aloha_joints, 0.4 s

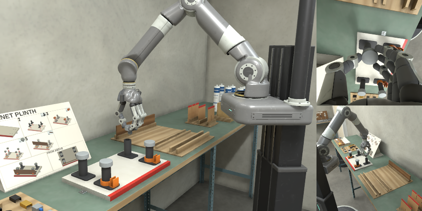R joints 32 38 18 105 -30 47 -164, 571 -159 165, -1 0 -100, -85 53 1, 43, tips 0 -32 176, 30 23 177, 0 34 179, -30 23 177. Torso joints 918. Base. Camera 512 1193 535, -5 -98 -20, -100 5 1
[0.559, 0.659, 0.323, 1.835, -0.520, 0.817, -2.854, 0.28, 0.000, -0.032, 0.176, 0.030, 0.023, 0.177, 0.000, 0.034, 0.179, -0.030, 0.023, 0.177, 0.918, 0.000, 0.000, 0.000]

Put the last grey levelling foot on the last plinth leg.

[0.565, 0.704, 0.351, 1.821, -0.563, 0.785, -2.859, 0.19, 0.000, -0.028, 0.175, 0.030, 0.025, 0.178, 0.000, 0.025, 0.177, -0.030, 0.025, 0.178, 0.919, 0.000, 0.000, 0.000]
